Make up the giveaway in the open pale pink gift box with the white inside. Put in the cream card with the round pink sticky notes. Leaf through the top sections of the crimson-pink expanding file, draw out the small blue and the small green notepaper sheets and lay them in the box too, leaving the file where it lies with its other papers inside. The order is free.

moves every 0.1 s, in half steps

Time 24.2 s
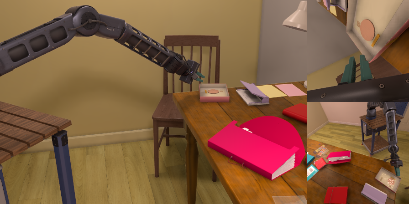C522 R560653703566554552457584467011e432559611

R499430447485504504513
R507450416475506507500
R515468391466508510508e566442372
R518484371460510511500
R521490362458510512509
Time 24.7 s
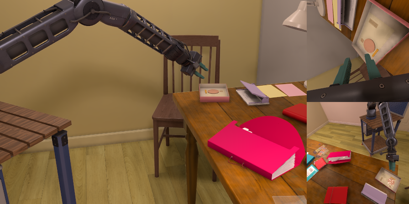C522 R562643684566566537451574454032e440544590

R519492359456510512500
R522496358456510514509
R520494357456510512500
R522492356454512512509
R522492356454512512500
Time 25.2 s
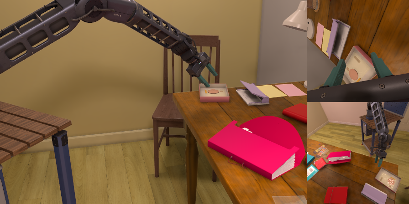C522 R566642653561579508441551437059e445539576

R522492358454512512509
R522490356456512512500
R520488355456512512509
R520488357456512512500
R520488357454512512509
